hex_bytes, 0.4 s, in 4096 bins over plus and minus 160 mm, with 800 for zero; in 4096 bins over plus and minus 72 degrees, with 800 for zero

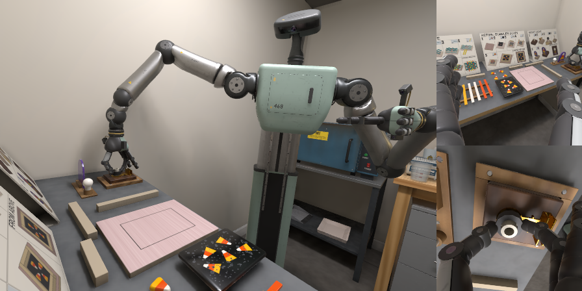R -418 283 840, 1 100 -1, 46 1 89, 29, tips 0 -24 144, 23 86 142, 0 23 146, -23 88 140. L 388 -7 520, -94 7 -32, -32 5 95, 126, tips 0 76 145, 23 -74 147, 0 -74 147, -23 -74 147. Base. Camera 338, 1 17 99, 100 -8 0

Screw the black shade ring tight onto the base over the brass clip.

7FE7FC80180B808D52E2C800800800800800800800800800800800800800800800800800800000800800800800800800800800800800800800800800800
